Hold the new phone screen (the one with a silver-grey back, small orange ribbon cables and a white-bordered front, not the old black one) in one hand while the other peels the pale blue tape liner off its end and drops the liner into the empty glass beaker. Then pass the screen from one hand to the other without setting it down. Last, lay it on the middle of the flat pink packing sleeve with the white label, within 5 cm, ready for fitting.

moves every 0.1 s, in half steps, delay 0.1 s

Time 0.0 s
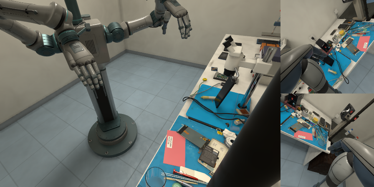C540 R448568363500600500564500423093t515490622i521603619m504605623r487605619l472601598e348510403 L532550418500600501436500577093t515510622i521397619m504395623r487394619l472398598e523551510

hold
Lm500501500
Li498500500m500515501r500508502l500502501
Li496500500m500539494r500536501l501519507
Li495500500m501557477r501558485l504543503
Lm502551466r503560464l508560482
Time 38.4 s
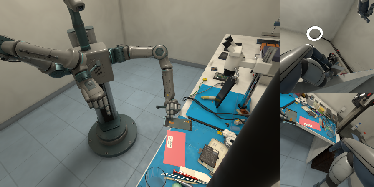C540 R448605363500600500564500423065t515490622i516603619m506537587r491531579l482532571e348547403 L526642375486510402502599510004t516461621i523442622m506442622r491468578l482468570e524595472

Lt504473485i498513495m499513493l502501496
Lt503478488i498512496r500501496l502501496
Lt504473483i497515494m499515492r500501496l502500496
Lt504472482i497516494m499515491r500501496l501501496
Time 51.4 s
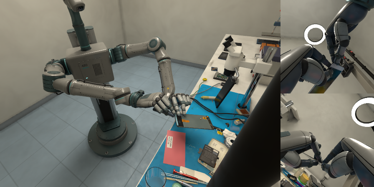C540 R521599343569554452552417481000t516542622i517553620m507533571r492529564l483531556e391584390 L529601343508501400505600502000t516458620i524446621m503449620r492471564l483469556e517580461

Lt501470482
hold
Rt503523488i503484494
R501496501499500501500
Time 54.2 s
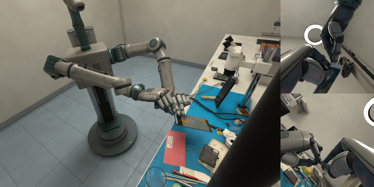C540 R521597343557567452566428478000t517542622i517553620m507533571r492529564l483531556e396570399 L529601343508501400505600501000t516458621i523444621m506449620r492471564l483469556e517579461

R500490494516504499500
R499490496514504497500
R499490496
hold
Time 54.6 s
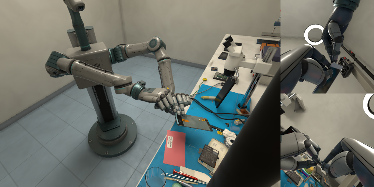C540 R521596343557570457565430470000t517542622i517553620m507533571r492529564l483531556e398568402 L529601343508501400505600501000t516458621i523444621m506449620r492471564l483469556e517579461

Li494528486
Lt496471483
hold
R500494500500500503500 Li494527487
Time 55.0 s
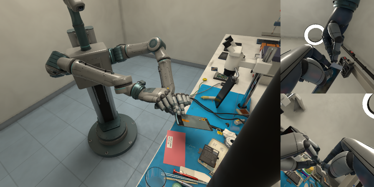C540 R521596342557570457565430470000t517542622i517552620m507533571r492529564l483531556e399568402 L529601343508501400505600501000t516458621i524444621m506449620r492471564l483469556e517579461

R501490501500502506500
R503490503
Li495525488
hold
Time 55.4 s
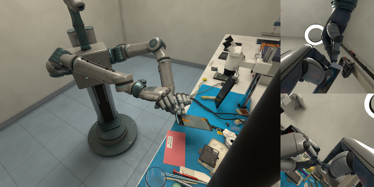C540 R522595342554572457566431469000t517542622i517552620m507533571r492529564l483531556e401566406 L529601343508501400504600501000t516458621i523444622m506449620r492471564l483469556e517579461

Li494527487m500504498
Li495525487m499510495
Re493508487 Lt504472484m498518491
Re488514479 Lt514477489i497511494m497524488
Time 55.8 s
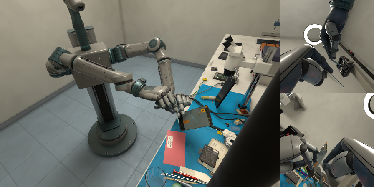C540 R522594343554572456566431470000t513544621i517552620m506533570r492529564l483531556e401566405 L529602343508501400505600502000t498448614i519465612m507443623r492471564l483469556e517580460

Re486518477 Lt521476486i500501500
Re486522474
R500500500e486524474
Re488528476 Lt520475485i499502498m496523487
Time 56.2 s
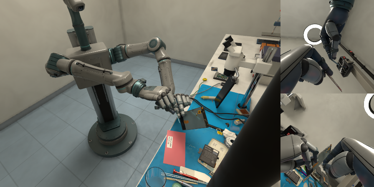C540 R522595342554572456566431469000t513544621i517552620m506533570r492529564l483531556e398570401 L529602343508501400505600502000t499448615i519464613m508443624r492471564l483469556e517579460

Rt506524487e488532476
R501500499503500500500e495526483 Lt519479489i500498501m496521489
R500498497506502500500 Lt518486495i502494504m497517492r500499499l501500502
R501496499507502502500 Lt517494500i503491505m497514494r500499501l501500504
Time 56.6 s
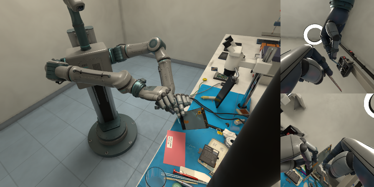C540 R522594342554573458566432467000t514544621i517552620m506533570r492529564l483531556e397575396 L529602343508502400505600502000t499448616i520462615m508442625r492471564l483469556e517579460

R503496500508502500500 Lt520473484i498505497m496526486
R503496500507502499500 Lt520471482i496510494r500500499l501500501
hold
R500500500501500501500
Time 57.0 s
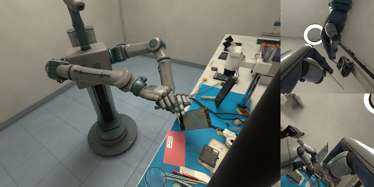C540 R522594342553575460565434464000t514544621i517553620m506533570r492529564l483531556e398575397 L529602343508501400505600502000t500447616i520461615m508443625r492471566l483469558e517579460

hold
Rt507524487
Lr499500497l500500499
R494500497501502499500
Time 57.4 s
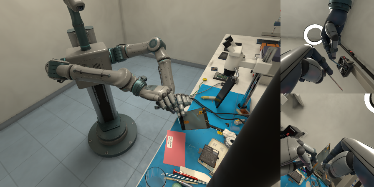C540 R522594342553575461566434463000t514544621i517553620m506533570r492529564l483531556e398575397 L529602343508501400505600502000t499447616i520462614m508443625r492471565l483469557e517579460

R482500490504504496500
R471502481509506492500
R464504474512510489500 L500498500501504504500
R465506470513512488500 L501496501503508509500
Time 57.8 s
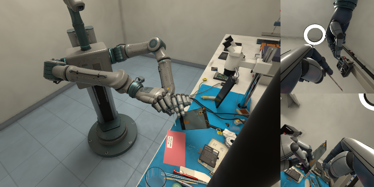C540 R516594338555574462560433456000t514544621i517553620m506533570r492529564l483531556e393574394 L529602343507502400504600502000t499447616i520462614m508443625r492471564l483469556e517579460

R470508468514514486500 L501494504504510513500
R474508470517514483500 L501494504505514517500
R481508471517514483500 L501494504507518521500
R485508470517516483500 L501492507507522524500
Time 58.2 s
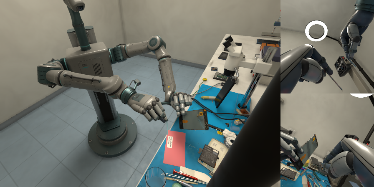C540 R511596332560572465547433442000t515544621i517553620m506533570r492529564l483531556e388577390 L529601344496506400492599506000t499447616i520462614m508443625r492471564l483469556e517578462

R488508470517516483500 L501490507508524526500e505496517
R485508470517516483500 L503492506509522527500e504496513
R486508471517516483500 L503492506509522527500
R485508470517516483500 L500490506508524526500
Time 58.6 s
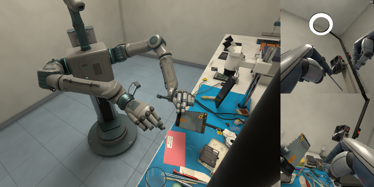C540 R508598325565569468531438428000t515544621i517553620m506533570r492529564l483531556e388581389 L528599346477509403473595516000t499447616i520462614m508443625r492471564l483469556e517576465

R486508471517516483500 L503492506508524526500
R486510471519514482500 L503492506508522528500
R486508471517514481500 L503492506508522528500
R486508471517516483500 L500494506508524526500
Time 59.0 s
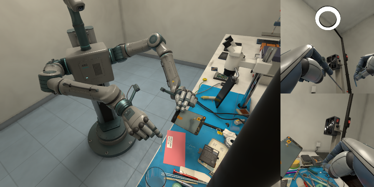C540 R505599319570564469514445417000t515544621i517553620m506533570r492529564l483531556e388585388 L528597347458508410458587527000t499447616i520463614m508443625r492471564l483469556e517575465

R486510471517516483500 L500494506508524526500
R486508471517516483500 L501492504509524527500
R485508470517516483500 L501492504509524527500
R486508471517516483500 L501494504509522527500
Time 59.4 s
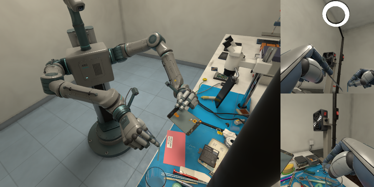C540 R503601313574560469499455411000t515544621i517553620m506533570r492529564l483531556e389587388 L528595348443504418448576539000t499447616i520463614m508443625r492471564l483469556e516574464

R488512473517516483500t507524487 L501494504509522527500
R488520473517514483500 L501494504506522527500
R488530473514512486500 L500494506506524527500
R492538477510510490500 L498496504509524527500
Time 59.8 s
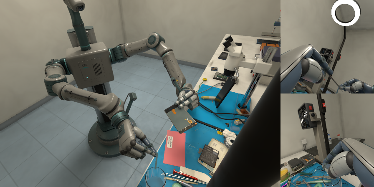C540 R500605306578555468483470406000t515544621i517553620m506533570r492529564l483531556e393591389 L527594350428493431442560555000t499447616i520463614m508443625r492471564l483469556e515574462

R496546482507508493500 L500494503509524527500
R497548486e510532504 L501494504508522526500
R499544490e506532503 L498496504508522526500
R502532496e504520504 L498496504507520524500
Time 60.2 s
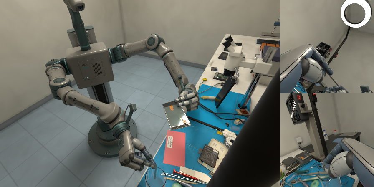C540 R499614303578553468479474406000t516544621i517553620m506533570r492529564l483531556e395596390 L527592351420483442442546567000t499447616i520463614m508443625r492471564l483469556e514575460

R501514499 L500496503505516520500
L500496503504512516500
L499498501504510510500
L499500501503506506500
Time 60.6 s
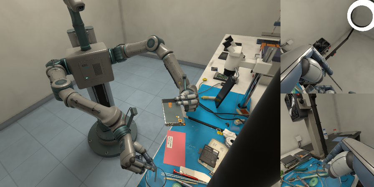C540 R500617303578553467479474406000t516544621i517553620m506533570r492529564l483531556e396599390 L526591352417474451445534576000t499447616i519463614m508443625r492471564l483469556e514576458

hold
hold
L500498500
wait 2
Rt505519490i502489496
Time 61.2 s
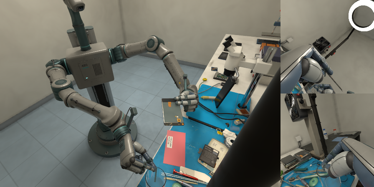C540 R500617303578553467479474406000t516544621i517553620m506533570r492529564l483531556e396599390 L526591352417473452445533577000t499447616i519463614m508443625r492471564l483469556e514576458

Rt502508497i501496499r500500499
Rt500499500i500501500r500500499l500500499
Rt500497500i499502501r499500500l499500500
Rt500495500i499504501r499500500l500500501
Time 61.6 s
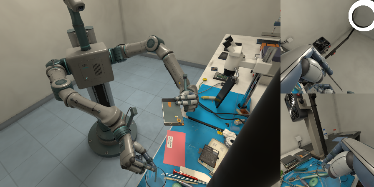C540 R500617302578553467479474406000t515542621i518554621m506533570r493529564l483531556e396599390 L526591352417473452445533576000t499447616i519463614m508443625r492471564l483469556e514576458

Rt500485500i497514502m500501507r500501506l500500506
Rt500487500m500501511r500501507l501499507
Rt500491500i499508501m500502511r500501504l500500506
Rm500502507r499501503l499501508
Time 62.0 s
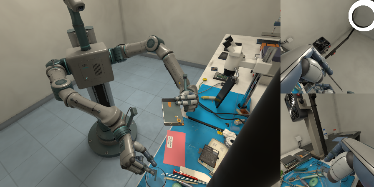C540 R500617302578553467479474406004t515531621i515565623m507533576r492529569l483531561e396599390 L526591352417473452445533576000t499447616i519463614m508443625r492471564l483469556e514576458

Rm500502506r499501503
Rt500500501m500501503l500501506
Rm500501503r500501503
R500498500r500501503
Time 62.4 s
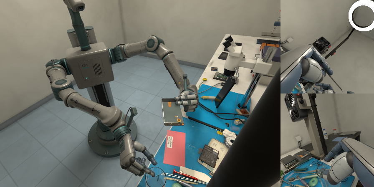C540 R500617302578553467479474406009t515528622i516567623m507535585r491531574l482531568e396599390 L526591352417473452445533576000t499447616i519463614m508443625r492471564l483469556e514576458

R497482503l501501502
R497462506l500501502
R496452510
R497452514
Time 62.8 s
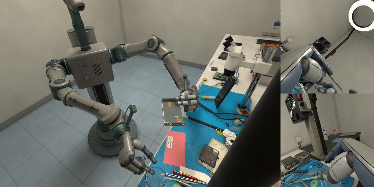C540 R499611303578553467479474406008t515528622i516567623m507536586r491532578l482532570e394595389 L526591352417473452445533576000t499447616i519463614m508443625r492471564l483469556e514576458

R495452513
R495456513
R496472510
hold
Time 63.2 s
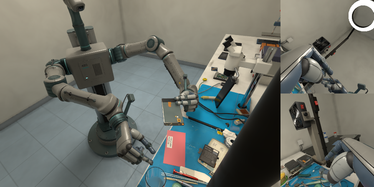C540 R498602306578553467479473406008t515528622i516567623m507536586r491532578l481532570e390590388 L526591352417473452445533576000t499447616i519463614m508443625r492471564l483469556e514576458

hold
hold
hold
hold
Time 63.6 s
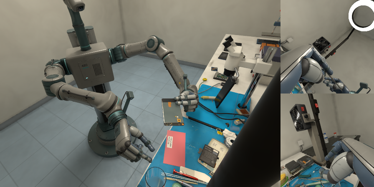C540 R498601306578553467479474406008t515528622i516567623m507536586r491532578l481532570e390590388 L526591352417473452445533576000t499447616i519463614m508443625r492471564l483469556e514576458

hold
hold
hold
hold
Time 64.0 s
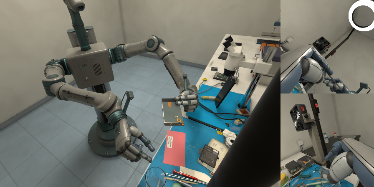C540 R498601306578553467479474406008t515528622i516567623m507536586r491532578l481532570e390590388 L526591352417473452445533576000t499447616i519463614m508443625r492471564l483469556e514576458

hold
hold
hold
hold
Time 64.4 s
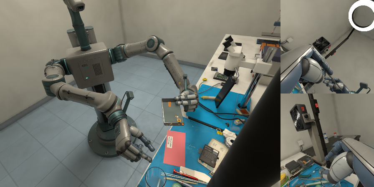C540 R498601306578553467479474406008t515528622i516567623m507536586r491532578l481532570e390590388 L526591352417473452445533576000t499447616i519463614m508443625r492471564l483469556e514576458

hold
hold
Rt500499500i500502500m500501501
Rt499490502i501512501m499507510
Rt499477502i503525499m498528530
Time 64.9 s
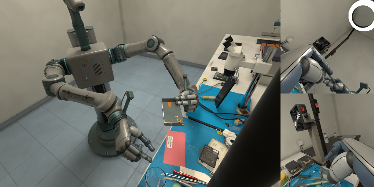C540 R498601306578553467479474406010t515527622i516569623m507537587r491532578l481532570e390590388 L526591352417473452445533576000t499447616i519463614m508443625r492471564l483469556e514576458

Rt500471500i505529497m499549534
Rt501472498i506524496m501558524
Ri506513497m502543508
Rm501523500
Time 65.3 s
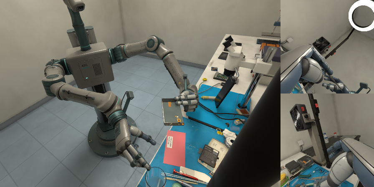C540 R498601306578553467479474406091t515493623i522602620m506597624r491532578l481532570e390590388 L526591352417473452445533576000t499447616i519463614m508443625r492471564l483469556e514576458

hold
Rt500500499i500499500m500500499
R500498508492498500500t500511500i500489503m500488500
R499496525477494500500t500512500i500490503
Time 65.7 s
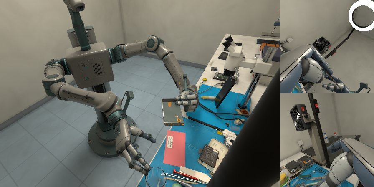C540 R498601307578552467479471406092t515493622i524600620m506601623r491532578l481532570e389590388 L526591352417473452445533576000t499447616i519463614m508443625r492471564l483469556e514576458

R498496535466492499500t500512500m500488500
R499496540463492499500t499511500i500491501m500488500
R501496538466490499500t499511500i500489501m500488500e468512487
R501496538466490499500t500509500i500487501m500488500
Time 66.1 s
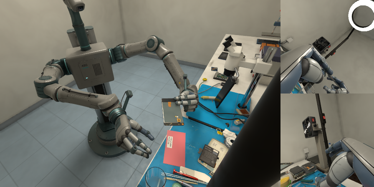C540 R498600315581542459485448416062t515509622i524587623m506584623r491532578l481532570e381590384 L526591352417473452445533576000t499447616i519463614m508443625r492471564l483469556e514576458

R499496537466490499500t500507500i500487500m500488500
R499498540463490499500t500505500i500489500m500495500
R498498538463490499500t500505500i500492500m500495500
R501496538466490499500t500506500m500496500
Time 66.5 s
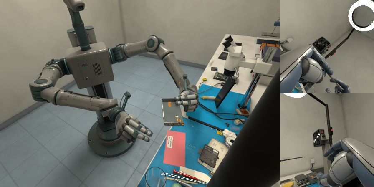C540 R497598324584530456490427432042t515517622i524572623m506575623r491532578l481532570e377592382 L526591352417473452445533576000t499447616i519463614m508443625r492471564l483469556e514576458

R499496537466492499500t500504500m500499500
R501496535466492499500t500503499i499497499m500496499r500499499l501500499
R501498538463490499500t500504500i500500499m500499500r500499500l501500500
R499496537463490499500t500506498i500497499m500496499r500499499l501500500e494514497
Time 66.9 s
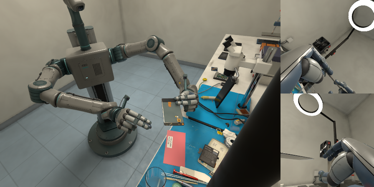C540 R497597332588517455493412453033t515521622i523569623m506570623r491531578l482532570e375593382 L526591352417473452445533576000t499447616i519463614m508443625r492471564l483469556e514576458

R499496537466490499500t501513497i499494499m500494498r500499496l501500497
R499496537466490499500t500504499i500501500m500499499r500500499l500501500
R499496537463490499500t501508499i500499500m500497499r500499497l501500499
R501496535463490499500t499494502i501505501m500505502r500500502l500501502
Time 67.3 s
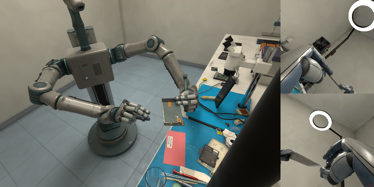C540 R497596340591505458496403478022t516530620i523568622m506567621r491531576l482532569e374595381 L526591352417473452445533576000t499447616i519463614m508443625r492471564l483469556e514576458

R508496531466490499500
R519494526466490499500m500504501
R535496513475494499500
R551496493489498500500
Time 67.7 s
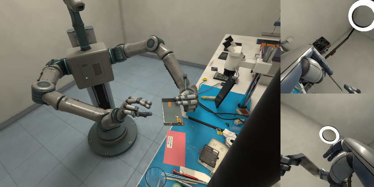C540 R501594346593495464495400501031t515525622i524571623m506571623r492531578l482533570e380595383 L526591352417473452445533576000t499447616i519463614m508443625r492471564l483469556e514576458

R544498488
R519498493
hold
hold
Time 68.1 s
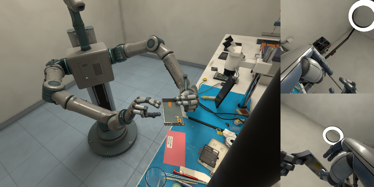C540 R507594344593495465496400503031t515524622i524571623m506571623r492531578l482533570e386597385 L526591352417473452445533576000t499447616i519463614m508443625r492471564l483469556e514576458

R504500499
R520500492500500497500
R533500488502500496500t500501500l501500501
R536502488502500496500t501508498i499496499m500497499r500500499l501499500
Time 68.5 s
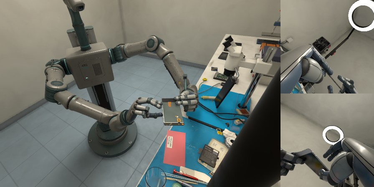C540 R511594343593493465494400502031t515525622i524571623m506571623r492531578l482533570e392599388 L526591352417473452445533576000t499447616i519463614m508443625r492471564l483469556e514576458

R527500491502500496500t500502500i500498500m500497500r500501500l500500501
R514500495t501509498i499495500m500495499r500500498l500500499
Rt502517494i499491498m500491497r500499496l501499497
R500500500t500502500i500499500m500499500r499500500l501500501
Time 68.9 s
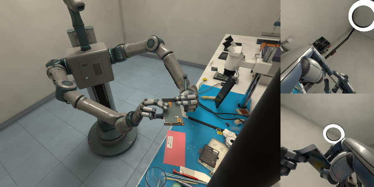C540 R515594342593492465492400502015t516535619i523565622m506565621r492531576l482532569e398602391 L526591352417473452445533576000t499447616i519463614m508443625r492471564l483469556e514576458

Rt499496503i501499501m500499502r500500501
Rt499497502i500501501m500501501r500500501l500501502
Rt499496502i500499500m500499501r500500501l500501501
hold
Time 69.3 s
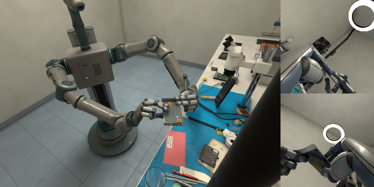C540 R515594342593492465492400501015t515534621i523564623m506564622r491531578l482532570e397601391 L526591352417473452445533576000t499447616i519463614m508443625r492471564l483469556e514576458

Rt500502501i501496500m500497501
Rm500495500
Rr500500499
Rt500504499i499500500m500498499
Rt501513496i499495499m500494498r500499497l501499498
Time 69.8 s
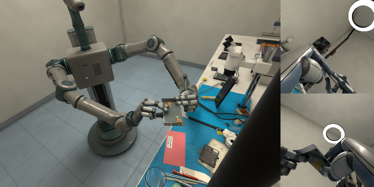C540 R515594342593492465492400502009t515535622i524560622m506560623r491531578l482533570e397601391 L526591352417473452445533576000t499447616i519463614m508443625r492471564l483469556e514576458

Rt500504500i500495499m500496500r500500499l501500500
Rt500501501
Rt499495502m500502501
Rt502513494i498494498m500495497r500500498l501500500
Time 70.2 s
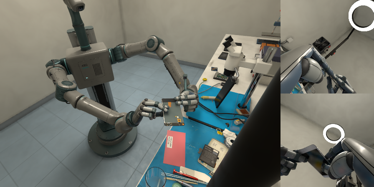C540 R515594342593492465492400502001t515540622i524556622m506557623r491531578l482532570e397601391 L526591352417473452445533576000t499447616i519463614m508443625r492471564l483469556e514576458

Rt504526486i497487495m499487493r500499496l501499496
Rt505534478i496482492m499482489
Rt505531480i496482492m499483490r500499496l502499496
Rt505531480i496482492r500499496l502500496
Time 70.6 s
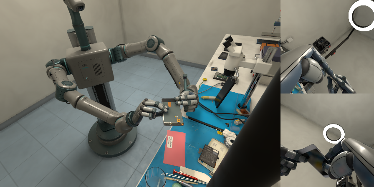C540 R515594342593492465492400502000t515543620i523554621m505555621r492530575l482531566e398601391 L526591352417473452445533577000t499447616i519463614m508443625r492471564l483469556e514576458

Rr500499496l501500496
Rr500499496l501499496
Rr500499496l500499496 Lt520476486i499503498m496524487
Ri495482492r500499496 Lt518483492i500500501m497520490
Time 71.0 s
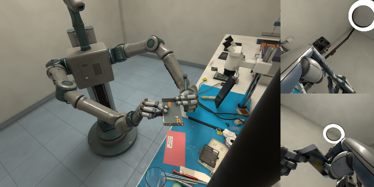C540 R515594342593492465492400502000t515543620i524554621m504555621r492529570l483530561e397601391 L526591352417473452445533577000t499447616i519463614m508443625r492471564l483469556e514576458

Rr500499496l500500498 Lt517490497i501497502m497516493
Ri495481492r500500496l501501498 Lt517493499i502496502m498514493
Lt517496500i502495502m499513494
L500500500t516507505i503488505m499506497r500499503l501500506
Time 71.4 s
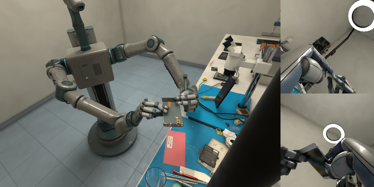C540 R515594342593492465492400501000t515543620i524554621m504554621r492528566l483531557e397601391 L526591352417473452445534576000t500449617i521459616m508443625r492471564l483469556e514576458

Rm501484491r500500497 Lr500499508l500500509
L500500500501500501500r500499509l500499511
Lt515501502i500499500m498507497r499499507
L501500501500500500500t513500502l500499502
